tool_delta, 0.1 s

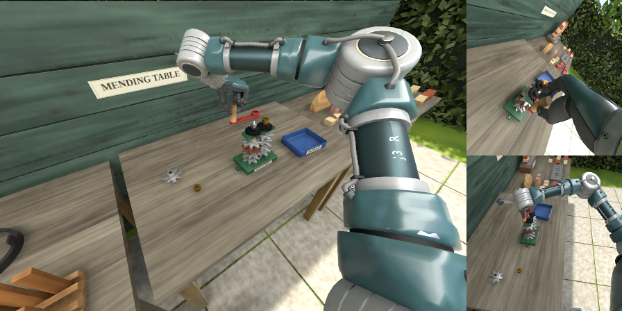R -1 269 516, 10 99 6, 68 -11 72, 13, tips 16 34 124, 24 61 126, 5 61 125, -10 43 56, -22 42 51. Base. Head -23 42. Camera 576, 0 68 74, 100 0 0

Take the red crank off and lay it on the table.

R497499491500500500487t502517494i498490497m500490495r500500500l501499500 B500500500
